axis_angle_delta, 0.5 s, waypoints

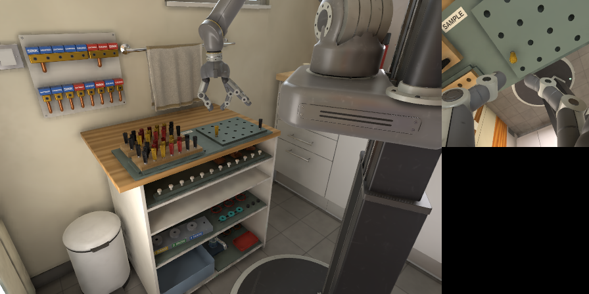R 488 -264 159, -5 0 -100, -89 -45 5, 26, tips 0 -26 176, 30 124 157, 0 23 178, -30 125 157. Base. Camera 63 660 485, 36 -82 -45, -91 -40 1

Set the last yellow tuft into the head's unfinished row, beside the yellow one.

position: 0.1 0.0 -1.2; rotation: -0.02 0.01 -1.00 34.3; gripper: 2.5; thumb: 0.0 -0.1 0.0; index: 0.0 0.0 0.0; middle: 0.0 -0.1 0.0; ring: 0.0 0.0 -0.1
base: 0.0 0.0 0.0
